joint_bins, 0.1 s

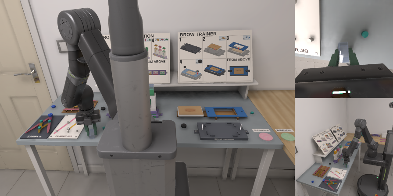R joints -56 44 99 0 37 41, 358 330 869, 0 0 -100, 26 -97 0, 25. Torso joints 485. Base. Camera -438 -49 1504, 87 9 -48, 8 -100 -5

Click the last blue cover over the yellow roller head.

128 121 128 128 135 128 0 128 128 128 128
